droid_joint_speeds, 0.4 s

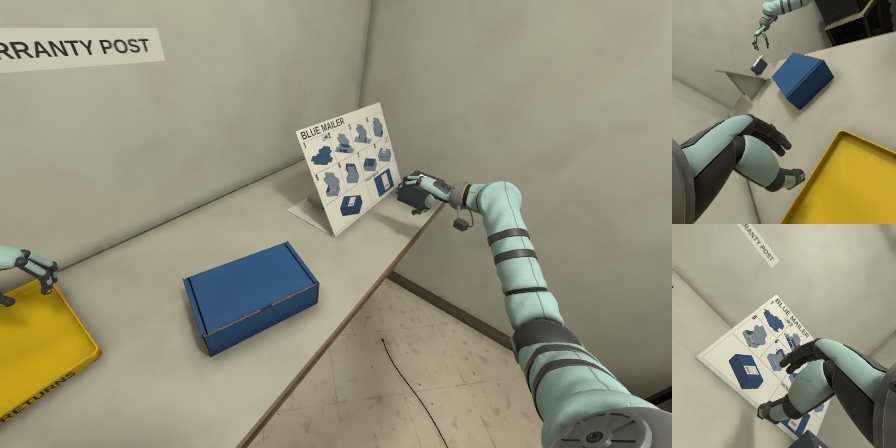R joints 28 48 28 76 104 -72 -28, 587 -511 138, 54 20 -81, 76 30 58, 54, tips 12 6 105, 18 73 105, 3 73 105. L joints 70 50 -35 63 129 -101 -27, 613 234 129, 1 -1 -100, -19 98 -1, 30, tips 13 -18 104, 17 -60 105, 3 -61 105. Torso joints 208. Base. Head -28 30. Camera 163 -43 521, 67 -41 -62, -46 -88 8

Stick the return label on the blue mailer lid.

[-0.01, 0.01, 0.02, -0.02, -0.02, 0.02, 0.01, 0.32, 0.000, 0.000, 0.000, 0.000, 0.000, 0.000, 0.000, 0.000, 0.000, 0.03, -0.02, 0.00, -0.09, 0.05, -0.07, -0.05, 0.63, 0.000, 0.000, 0.000, 0.000, 0.000, 0.000, 0.000, 0.000, 0.000, 0.000, 0.000, 0.000, 0.000, 0.00, 0.00]
